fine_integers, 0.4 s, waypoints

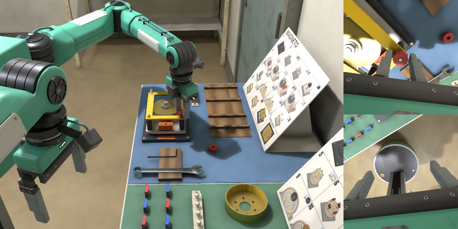R 404 -130 284, 0 0 -100, 0 -100 0, 110. L 450 436 88, 0 0 -100, 81 -59 0, 33. Base. Camera 730 -471 731, -27 78 -57, 95 31 -2
40366,-12984,28391,31401,-2,-52,11000,44968,43570,8780,27956,14289,52,3263,0,0,0

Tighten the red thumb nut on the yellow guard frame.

40357,-12970,28436,31413,-1,-42,11000,44916,43545,8715,18531,25356,5,3262,9,-3,0
